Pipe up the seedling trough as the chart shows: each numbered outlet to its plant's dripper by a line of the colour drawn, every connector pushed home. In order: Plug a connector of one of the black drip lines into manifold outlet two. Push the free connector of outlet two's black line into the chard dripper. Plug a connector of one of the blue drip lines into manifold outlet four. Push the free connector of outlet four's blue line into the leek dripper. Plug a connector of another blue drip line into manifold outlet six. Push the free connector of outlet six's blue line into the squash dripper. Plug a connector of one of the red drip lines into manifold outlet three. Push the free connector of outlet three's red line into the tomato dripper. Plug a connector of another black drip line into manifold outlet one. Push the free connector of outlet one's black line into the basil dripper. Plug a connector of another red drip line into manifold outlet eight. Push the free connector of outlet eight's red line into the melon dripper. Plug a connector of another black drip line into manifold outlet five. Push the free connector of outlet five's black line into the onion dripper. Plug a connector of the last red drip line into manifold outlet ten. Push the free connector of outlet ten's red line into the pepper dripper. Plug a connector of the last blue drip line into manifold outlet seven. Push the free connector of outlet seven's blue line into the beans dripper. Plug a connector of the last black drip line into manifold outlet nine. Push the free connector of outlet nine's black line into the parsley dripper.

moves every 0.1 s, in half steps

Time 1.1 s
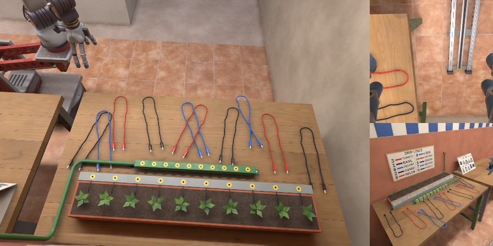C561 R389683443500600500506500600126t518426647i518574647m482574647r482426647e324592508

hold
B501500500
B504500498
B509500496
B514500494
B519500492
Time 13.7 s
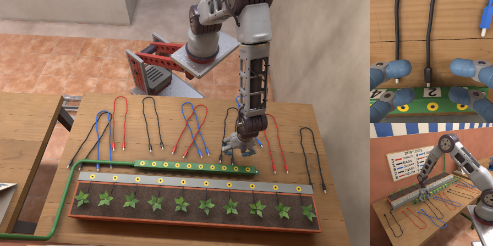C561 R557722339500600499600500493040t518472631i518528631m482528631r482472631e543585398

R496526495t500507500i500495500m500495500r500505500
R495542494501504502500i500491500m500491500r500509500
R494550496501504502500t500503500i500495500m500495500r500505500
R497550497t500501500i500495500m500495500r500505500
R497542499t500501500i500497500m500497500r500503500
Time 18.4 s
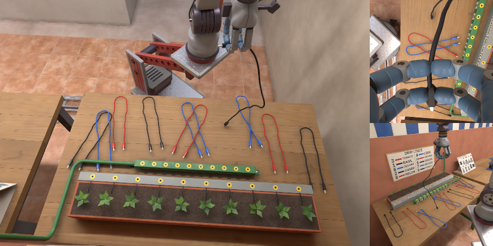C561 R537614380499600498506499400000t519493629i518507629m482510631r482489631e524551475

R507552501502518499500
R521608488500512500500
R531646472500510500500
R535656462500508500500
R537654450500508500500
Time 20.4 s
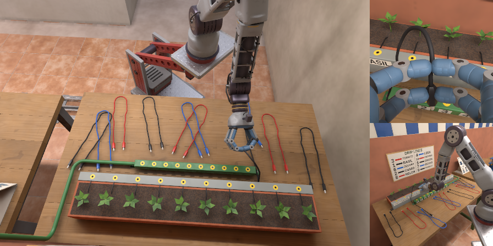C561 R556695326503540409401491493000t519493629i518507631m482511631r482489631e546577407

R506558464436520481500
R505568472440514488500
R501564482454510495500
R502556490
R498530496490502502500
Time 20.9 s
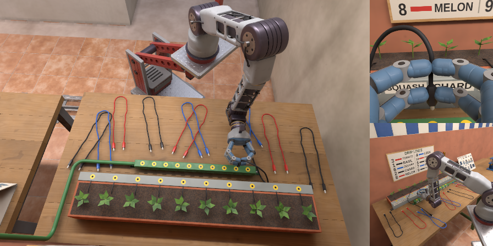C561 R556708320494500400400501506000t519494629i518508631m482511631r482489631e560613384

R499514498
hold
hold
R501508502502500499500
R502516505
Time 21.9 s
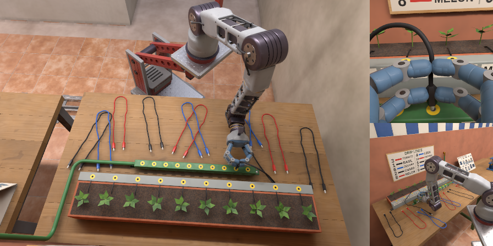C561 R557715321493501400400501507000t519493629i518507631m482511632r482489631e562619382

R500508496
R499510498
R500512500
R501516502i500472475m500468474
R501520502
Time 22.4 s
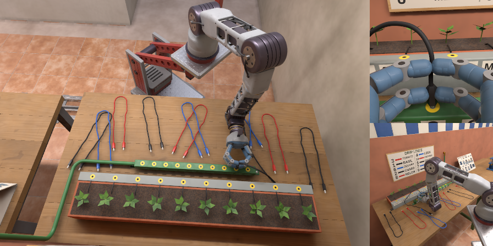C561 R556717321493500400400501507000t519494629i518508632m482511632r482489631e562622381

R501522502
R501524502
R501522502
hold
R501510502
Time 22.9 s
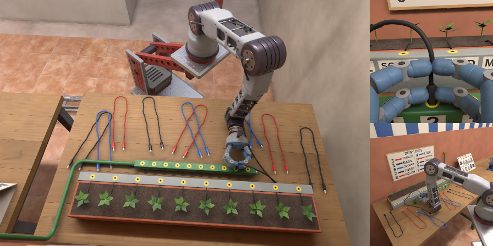C561 R556719321493500400400501507000t519494629i518508632m482511632r482489631e562624380

R501502502
R500498500
hold
R500498500500500500500
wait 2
Rt500515489i500474477m500471477r500529477
Rt500506495i500486488m500483488r500517488
Rt500495500i500501497m500498496r500502497
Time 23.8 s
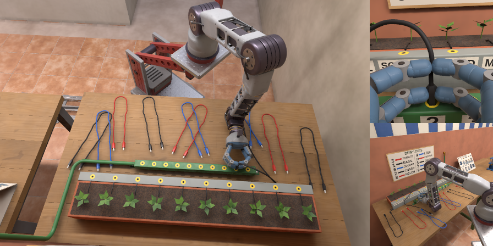C561 R556719321493501400400501507000t519493629i518508632m482511632r482489631e562623380

Rt500491502i500508499m500505499r500495499
Rt499491502i500508499m500505499r500495499
Rm500505500r500495500
Rt500498500i500503500m500502500r500498500
hold
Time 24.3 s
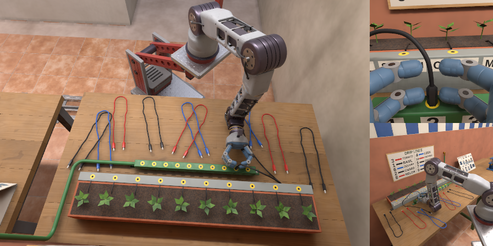C561 R556719321493501400400501507017t518484630i518516630m482516631r482484630e562623380

R500500504
R501500513
R501500522t500497500i500503500m500503500r500497500
R503498530t500496500i500504500m500504500r500496500
R503494540t500498500i500503500m500503500r500497500
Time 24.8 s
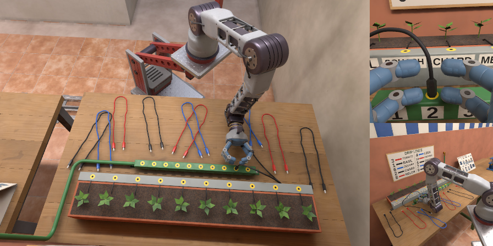C561 R557718326494501400400501506022t519481630i518519630m482519631r482481630e563622381

R504490551t500496500i500505500m500505500r500495500
R503482560508500498500t500493501i500507500m500507500r500493500
R505470568523498496500t500492501i500508500m500508500r500492500
R506462566541494494500
R508464551558492491500
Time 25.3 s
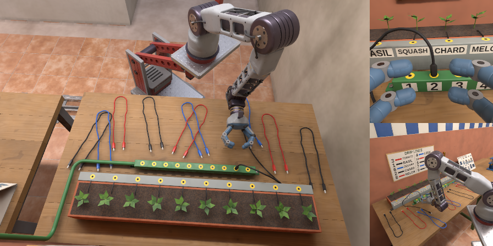C561 R558712341497521402400503504039t519473631i518527631m482527631r482473630e567609389

R510468542566490490500t500499499
R513474538568486491500
R515480537569482493500
R518486536570480499500
R519492533571476505500
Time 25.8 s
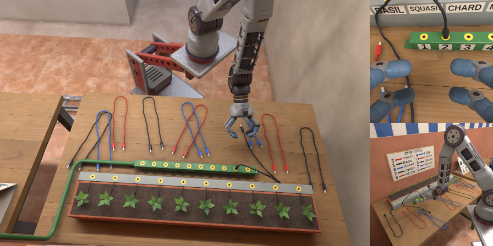C561 R563709351510571431401508494040t519472630i518528631m482528631r482472630e549573414

R521498532569470510500
R520504528568468515500
R519514527565468521500
R516524521562468524500
R516534515556472525500
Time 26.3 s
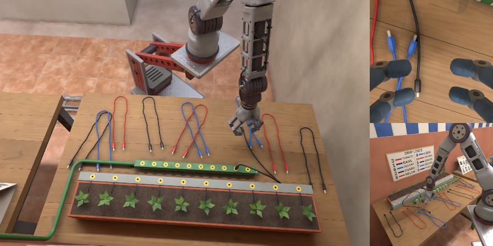C561 R567713360508598482404502471040t519472630i518528631m482528631r482472630e545569419

R513536509544478519500
R506534504526488513500
R503526503512494508500
hold
hold
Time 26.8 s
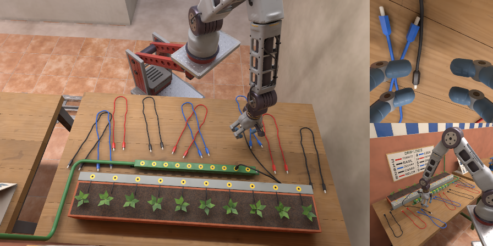C561 R568719362500600499407500463040t519472630i518528631m482528631r482472630e550576410

R499500498
hold
hold
R505508506502504499500t500502500i500499500m500499500r500501500
R511516515502508499500t500505500i500496500m500495500r500504500
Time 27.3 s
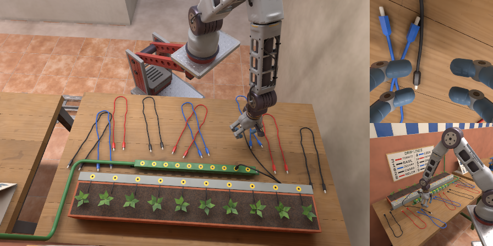C561 R569720362500600500406500465039t519473630i518527631m482528631r482473630e550576410

R516530521502516499500t500505500i500492500m500492500r500508500
R517538523503520501500i500495500m500495500r500505500
R516548521503518501500t500502500i500495500m500495500r500505500
R512550517500512500500i500495500m500496500r500504500
R507548510500508500500t500502500i500496500m500496500r500504500
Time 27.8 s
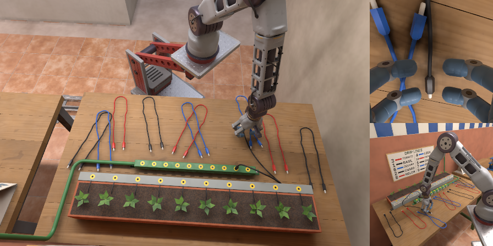C561 R572731367500600501402500478025t519478630i518519631m482519631r482481630e555582406

R504540505t500503500
R503530501t500504500
R500522500t500503498i500493497m500493497r500507497
R500516500t500500501i500500501m500499500r500500501
R498514501t500502500i500496498m500495498r500505498
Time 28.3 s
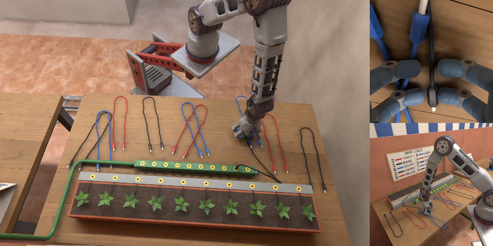C561 R573736368500600501402501478017t519482628i518515630m482515629r482484629e557586402

R498512501t500509497i500487493m500487493r500514493
Rt500516493i500477485m500477485r500524485
Rt500517491i500476483m500477483r500525483
Rt500514493i500481488m500475483r500526483
R497500499t500514492r500527482
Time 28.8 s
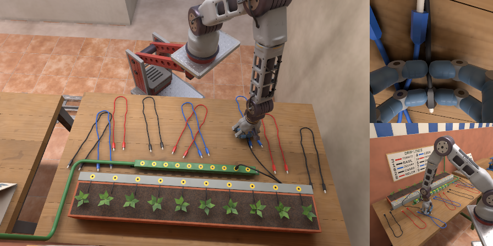C561 R573737368500600502402501479000t519489627i518506626m482511627r482487628e557587401

R498492501t500515492i500480487m500474483
R498482501t500516490i500479485m500473481r500529481
R498472501i500478484m500472480r500529480
R500466500t499517489i500477483m500471479r500530479
R500468500t499517488i500477482m500471477r500530477
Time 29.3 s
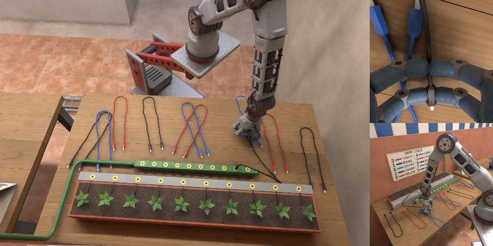C561 R573731368500600501402500479000t519491630i518506628m482511631r482488631e556583405

R500480500i500476481m500470476
Rt500518486i500475480m500469475r500531476
hold
R500500500
Rt500518485i500474479m500469474r500532475
hold
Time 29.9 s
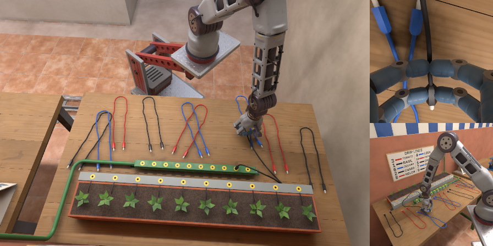C561 R573729368500600501402500479000t519491630i518506629m482511632r482488631e555581406

R499494498499500498500
R498476496497500497500t499519485
R498448492491502495500
R497410484484504494500
R493384475476504491500i500477481m500468473r500533474
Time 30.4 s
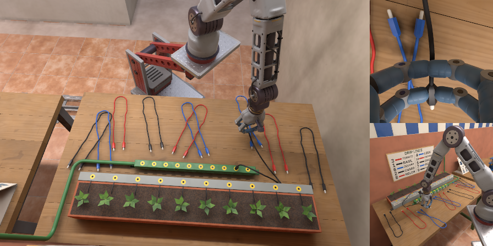C561 R572716365503600493402502480000t518494630i518503628m482511632r482489631e551574413

R489372466467506486500
R486376460461506483500t501517486
R484378457459508482500
R482382451457508482500m500467472
R479388446452510482500
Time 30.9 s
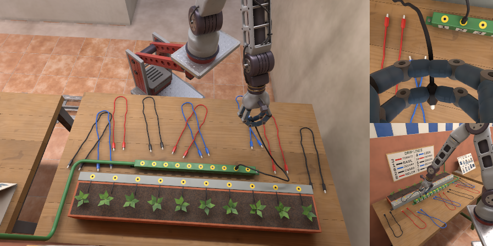C561 R569684353516590459402510484000t519494629i518503628m482511633r482489632e538559437

R478394442450510483500
R475398437449512484500
R471404432448512487500
R469412426446512487500
R466420421445514490500t499515487i500478481m500468473r500531474
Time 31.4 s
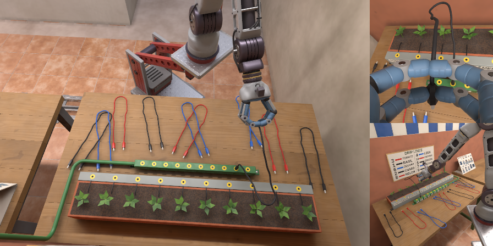C561 R562659334519560422402516488000t519494629i518503628m482511633r482489632e532554449

R465432415443516491500t499512491i500483487m500472479r500527481
R462448407442516494500t500507493i500488491m500477484r500522485
R460472402441518496500t501503497i500494496m500482490r500517491
R460504402442520502500t500499499i500501499m500488494r500510495
R462546407444522508500t500497501i500504502m500491496r500507497
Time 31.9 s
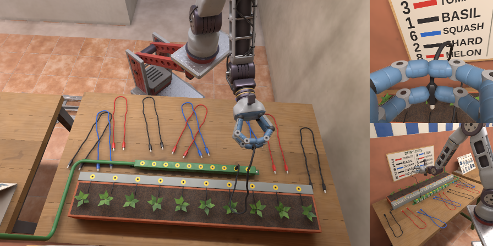C561 R552649310507515401401514495000t518491630i518504627m482511633r482489632e534561431

R463586420452522511500t500498500
R471620441466518511500
R481638463477514513500t500506496i500493495m500483489r500516490
R490648483488510512500t500514491i500482486m500473480r500526481
R496646495498506510500t500517487i500476479m500467471r500532472
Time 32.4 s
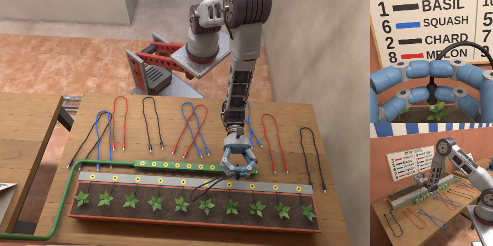C561 R545680300494493400400504505000t519494627i518504627m482511633r482489632e542591393

R497630503505502506500t500512491i500481485m500470475r500530476
R498604505509502505500t500508495i500486490m500474481r500525482
R498572505508500503500t500504497i500491494m500480486r500520487
R502542504507500501500t500499500i500497498m500486491r500514492
R499518503t500497502i500502502m500492496r500508496
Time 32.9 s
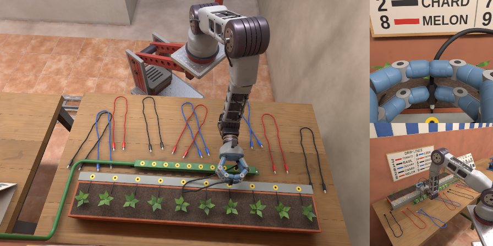C561 R545700301494498400400500506000t519492628i518504627m482511633r482489633e545608382

Rt500503499i500494497m500483490r500516491
Rt500512493i500484489m500473480r500526481
Rt500518487i500476480m500467471r500532472
hold
R501502502t499516489
R502510504
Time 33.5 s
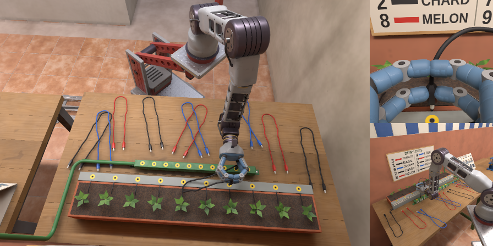C561 R545701301494499400400501506000t519494628i518504628m482511633r482489633e545608382

R503518507499500503500i500476480
R503520507
R502518505t501516488i500475480
R501516502
R501514497
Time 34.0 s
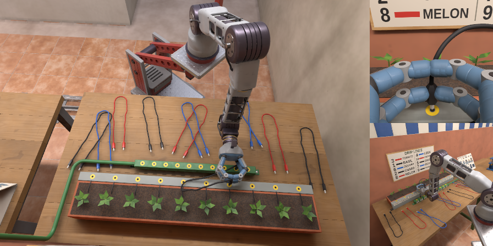C561 R545705302494499400400500506000t519494628i518504629m482511633r482489633e546611380

R500512496
R501512497
R501512502
R502516504
R502520504
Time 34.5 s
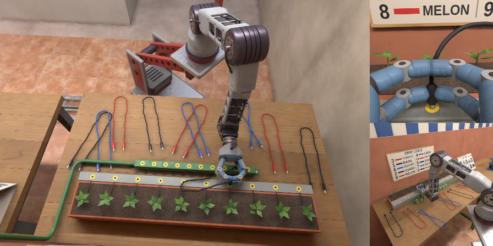C561 R545707301494499400400500506000t519494628i518504629m482511633r482489633e546613379

R502526504
R502528504
R502530505
R502526505
R502518505
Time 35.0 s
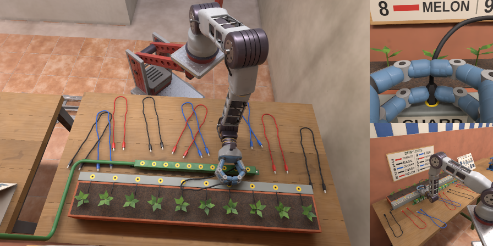C561 R545709302494498400400500506000t519494628i518504629m482511633r482489633e546615378

R502512504
R502504504
R501502502
R501500502
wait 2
Rt500515489i500477481m500469473r500531474
R502502504t500510494i500485489m500477483r500523483
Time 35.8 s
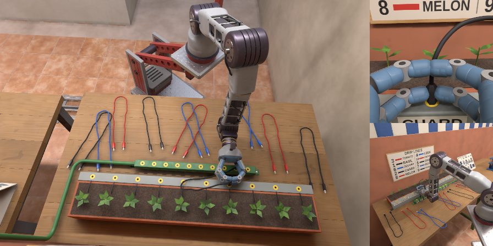C561 R545709302494499400400500506000t519494629i518504629m482511633r482489633e546615379

R502502510t500498500i500500499m500493494r500507494
R502502519t500497502i500505502m500498498r500502498
R503500530t500494502i500508502m500502497r500498498
R504498542t500498501i500505502m500499497r500501497
R506494552t499496500i500506500m500504499r500496498
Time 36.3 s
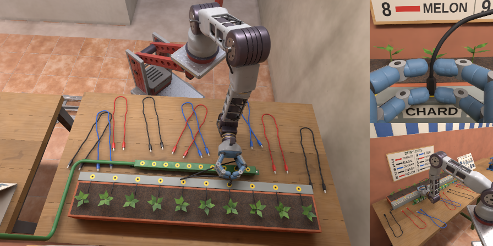C561 R546708308494499400400500506005t519489631i518510631m482511630r482489630e547614379

R506488566t499494500i500507500m500506500r500492499
R507480592t500490500i500510500m500509500r500487499
R506472614499500503500t500489501i500511500m500511500r500486500
R509468610508498512500t500489501i500512500m500512500r500489501
R511468592520496524500t500492501
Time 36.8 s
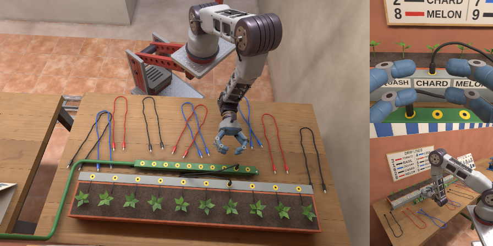C561 R548702332495502400400494505034t518475631i518525630m482524630r482474630e553607384

R519472562532490540500
R528482538540482554500
R535490524541474560500t500500499
R539496522540468563500
R540502519539464561500
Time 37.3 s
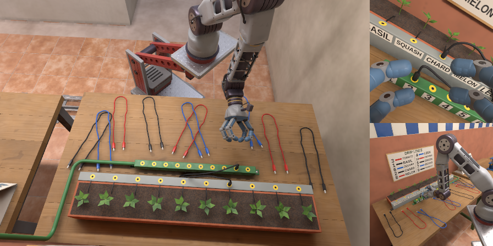C561 R556700341505535406416450477040t518472631i518528630m482528630r482472630e552585401

R540506519536460560500
R540510519533454558500
R538512520530450557500
R535512519529448555500
R533514520529446553500
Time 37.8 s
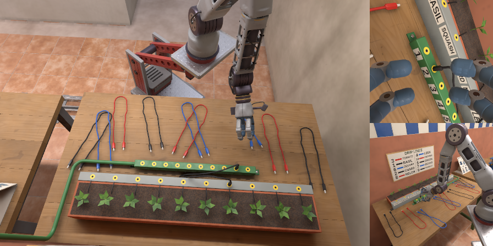C561 R566703346515564425467432435040t518472631i518528630m482528630r482472630e548572415

R532516521528442551500
R530518522527440549500
R527518521525438546500
R526518519524436544500
R524520518524434542500
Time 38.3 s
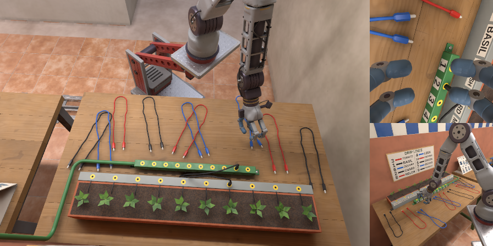C561 R573709352518585451534448422040t518472631i518528630m482528630r482472630e547569420

R524520518525434539500
R522520519526434538500
R519522518527432536500
R518524516528430531500
R517528514530432528500
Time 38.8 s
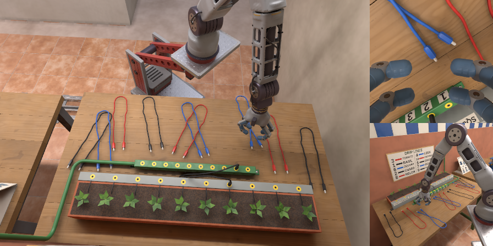C561 R578715357510598481585482451040t518472631i518528630m482528630r482472630e550572416

R514528511529438524500
R510528508527446521500
R505528506519464513500
R503526503511484506500
R503516501
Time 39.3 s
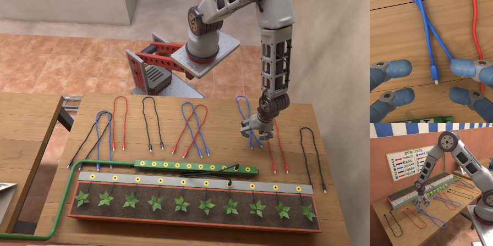C561 R580722359500600500598500480040t518472631i518528630m482528630r482472630e556580408

hold
R500500500500500500500
hold
R500502500500498500500t500502500i500498500m500499500r500501500
R500510500498492501500t500505500i500495500m500495500r500505500
R502520499498486501500t500505500i500492500m500492500r500508500
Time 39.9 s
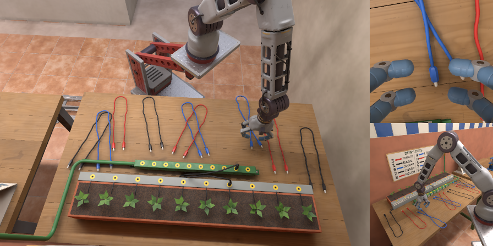C561 R580723359500600500599500484034t518476631i518525630m482525630r482474630e556581407

R502536499498478501500i500495500m500495500r500505500
R501548497498474501500t500502500i500495500m500495500r500505500
R499548498498482501500i500496500m500496500r500504500
R499542498t500502500
R500530500t500503500
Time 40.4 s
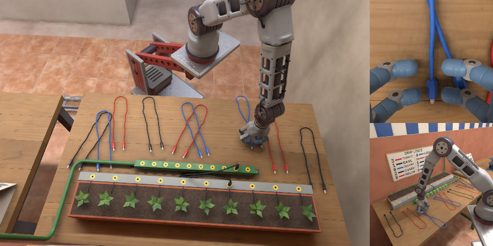C561 R580734359500600499600500497023t518479631i518518630m482518630r482482630e559587402

R500524500t500500499
R500516500t500504498i500492497m500492497r500508497
R500514500t500509495i500484492m500485493r500516492
Rt500513493i500480488m500480489r500520488
Rt500517491i500477485m500475485r500522485
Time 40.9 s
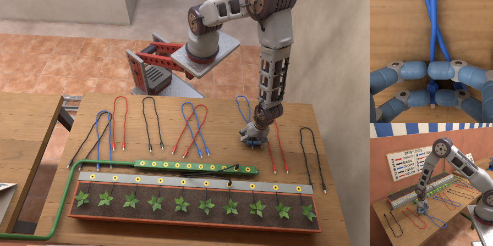C561 R580736358501600498600499497000t518490625i518503622m482511626r482491625e560589401

Rt500510495i500487493m500479489r500519489
Rt500509498i500489496m500485494r500513495
Rt500509497i500486493m500483494r500515495
Rt500511495i500485490m500481492r500517493
Rt500512494i500483488m500480490r500518491
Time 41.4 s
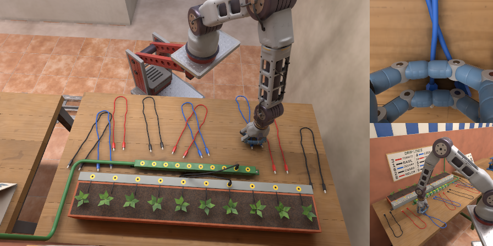C561 R580735359500600497600500497000t518493627i518503627m482506625r482495625e560589401

Rt500513493i500481487m500478489r500520490
Rt500513492i500480486m500477487r500521488
Rt500514491i500479484m500476486r500522487
R498512501t500515490i500478482m500475484r500523485
R498504501
R498494501t500515489i500477481m500474482r500524483
R498482501t500516489i500476481m500474481r500525482
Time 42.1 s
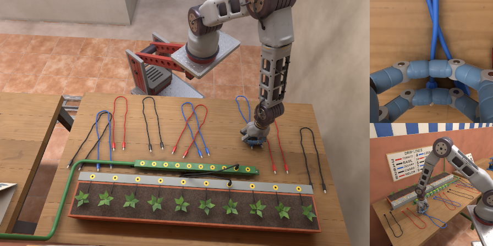C561 R580734359500600498600500497000t518494628i518503628m482505629r482495628e560588401

R498472501m500474479r500525480
R500466500i500476480m500474478r500526479
R501474502t500515489i500477481m500475480r500524481
Rt500511492i500482486m500480485r500519486
R500496500t500506495i500488491m500486490r500513491
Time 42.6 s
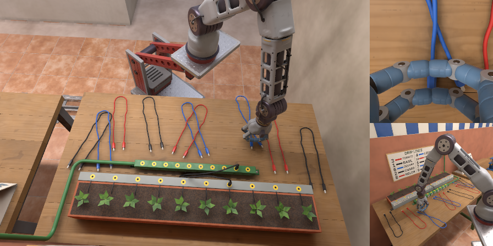C561 R580728359500600499600500497000t518494628i518503628m482505629r482495629e558584405

Rt500502498i500494496m500492495r500507495
Rt500498500i500501500m500498499r500501499
Rt500496501i500504501m500501500r500498500
R500498500t500489501i500514502m500511501r500489501
R500496500t500481502i500523502m500522501r500479501
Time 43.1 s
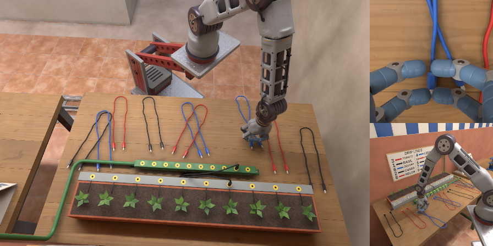C561 R580728359500600499600500497011t518484630i518511630m482511630r482489629e558584405

R500496500t500481501i500523501m500523501r500477501
R500496500t500489501r500484501
Rt500496500i500507500m500507500r500493500
R500496500i500502500m500501500r500499500
R500496500t500501500
